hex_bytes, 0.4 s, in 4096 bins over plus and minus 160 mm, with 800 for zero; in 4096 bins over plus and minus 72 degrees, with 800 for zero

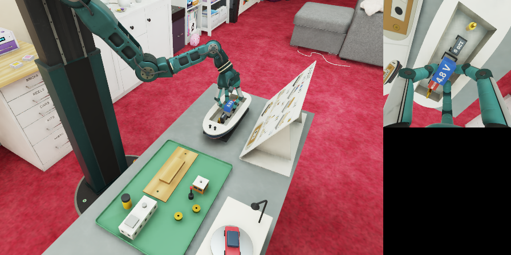R 162 640 894, 8 100 -5, -86 9 51, 36, tips 0 -30 153, 21 12 151, -22 12 151. Base. Camera 1516, 1 66 75, 100 -1 0

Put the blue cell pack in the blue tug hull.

7FC8108C680F803802DB68008008008008007F48007F37F7800800800
